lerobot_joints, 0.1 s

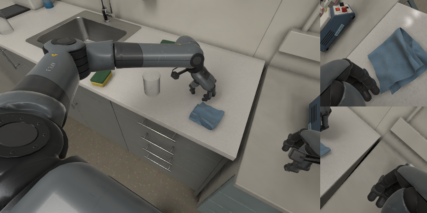R joints 125 90 -127 139 -118 52 -100, 421 -171 139, 0 0 -100, 100 4 0, 36, tips 17 20 123, 26 73 125, 6 73 124, -13 41 67. L joints 60 56 -66 95 91 -54 -46, 610 133 33, 17 14 -97, -6 99 14, 35, tips 17 -21 123, 26 -73 125, 6 -73 125, -13 -41 66. Torso joints 718. Camera 115 38 556, 53 31 -79, 50 -87 0
{"right_j1.pos": 125.0, "right_j2.pos": 89.7, "right_j3.pos": -126.9, "right_j4.pos": 139.1, "right_j5.pos": -118.1, "right_j6.pos": 51.8, "right_j7.pos": -99.6, "right_grip.pos": 38, "right_thumb_x.pos": 17.0, "right_thumb_y.pos": 20.2, "right_thumb_z.pos": 123.5, "right_index_x.pos": 25.9, "right_index_y.pos": 73.2, "right_index_z.pos": 124.7, "right_middle_x.pos": 5.6, "right_middle_y.pos": 73.1, "right_middle_z.pos": 124.4, "right_ring_x.pos": -13.1, "right_ring_y.pos": 40.6, "right_ring_z.pos": 66.6, "left_j1.pos": 59.8, "left_j2.pos": 56.5, "left_j3.pos": -65.8, "left_j4.pos": 95.4, "left_j5.pos": 91.2, "left_j6.pos": -54.1, "left_j7.pos": -45.6, "left_grip.pos": 37, "left_thumb_x.pos": 16.5, "left_thumb_y.pos": -21.0, "left_thumb_z.pos": 123.3, "left_index_x.pos": 25.9, "left_index_y.pos": -73.0, "left_index_z.pos": 124.7, "left_middle_x.pos": 5.6, "left_middle_y.pos": -73.0, "left_middle_z.pos": 124.8, "left_ring_x.pos": -13.1, "left_ring_y.pos": -40.5, "left_ring_z.pos": 66.4, "t1.pos": 717.7}

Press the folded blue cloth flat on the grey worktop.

{"right_j1.pos": 125.0, "right_j2.pos": 89.7, "right_j3.pos": -126.9, "right_j4.pos": 139.1, "right_j5.pos": -118.1, "right_j6.pos": 51.9, "right_j7.pos": -99.6, "right_grip.pos": 39, "right_thumb_x.pos": 17.3, "right_thumb_y.pos": 19.7, "right_thumb_z.pos": 123.6, "right_index_x.pos": 26.0, "right_index_y.pos": 73.0, "right_index_z.pos": 124.3, "right_middle_x.pos": 5.6, "right_middle_y.pos": 72.7, "right_middle_z.pos": 124.4, "right_ring_x.pos": -13.2, "right_ring_y.pos": 40.6, "right_ring_z.pos": 66.7, "left_j1.pos": 59.3, "left_j2.pos": 56.1, "left_j3.pos": -66.0, "left_j4.pos": 94.9, "left_j5.pos": 90.8, "left_j6.pos": -53.6, "left_j7.pos": -45.9, "left_grip.pos": 37, "left_thumb_x.pos": 16.6, "left_thumb_y.pos": -20.8, "left_thumb_z.pos": 123.4, "left_index_x.pos": 25.8, "left_index_y.pos": -73.0, "left_index_z.pos": 124.7, "left_middle_x.pos": 5.6, "left_middle_y.pos": -73.5, "left_middle_z.pos": 124.8, "left_ring_x.pos": -13.5, "left_ring_y.pos": -40.1, "left_ring_z.pos": 66.2, "t1.pos": 717.7}
